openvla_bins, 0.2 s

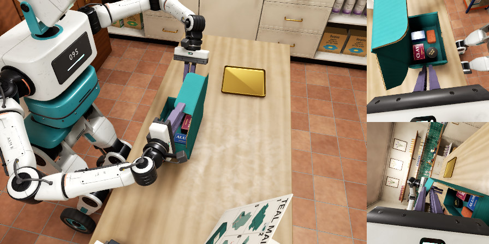R -7 -42 942, 37 -66 65, 11 73 68, 12. L 16 -127 1184, -11 92 37, -97 -19 18, 8. Base. Camera 889, -1 -68 -73

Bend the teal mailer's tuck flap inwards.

126 133 119 151 87 171 26 144 93 120 118 126 130 48 128 128 128
